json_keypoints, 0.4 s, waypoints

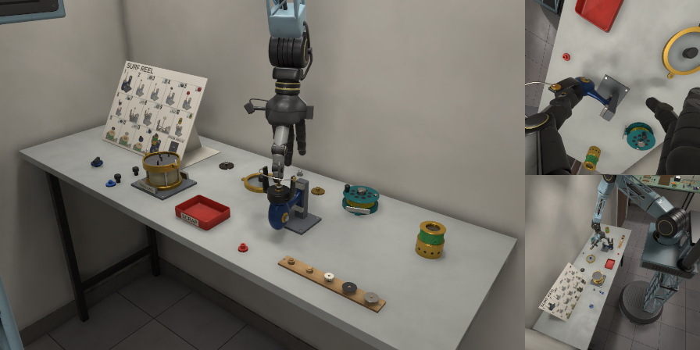R 615 -223 143, -15 -7 -99, 88 44 -17, 121, tips 0 -73 176, 30 123 158, 0 71 178, -30 123 159. Base. Camera -221 -830 619, 70 56 -44, 63 -78 0
{"arm": {"points": [633.4, -215.1, 261.6, 552.9, -253.8, 155.0, 677.2, -192.6, 131.5], "thumb": [0.0, -73.3, 176.0], "index": [30.3, 123.3, 158.3], "middle": [0.0, 70.5, 178.4], "ring": [-30.3, 123.1, 158.5]}, "base": [0.0, 0.0, 0.000]}

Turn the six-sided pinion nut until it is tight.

{"arm": {"points": [628.6, -202.7, 258.5, 552.2, -251.1, 152.9, 668.4, -176.4, 127.9], "thumb": [0.0, -73.4, 175.8], "index": [30.3, 124.9, 156.8], "middle": [0.0, 70.1, 178.4], "ring": [-30.3, 125.7, 155.9]}, "base": [-0.1, 0.0, 0.000]}
